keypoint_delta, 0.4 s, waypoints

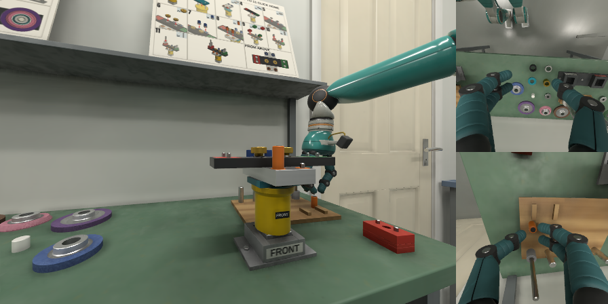R 234 94 405, -9 100 -2, -96 -9 -26, 19, tips 0 -18 145, 12 17 147, -12 18 146. L -268 -75 55, 1 100 1, -96 1 -27, 64, tips 0 41 145, 12 -40 147, -12 -40 147. Base. Head -18 0. Camera 158, 0 0 100, 100 0 0

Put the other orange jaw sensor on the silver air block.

R497522500507501502498501500t500499500i500500500m500500500 L500500500504500501496500499t500500500i500501500m500501500 B500500500 E500500
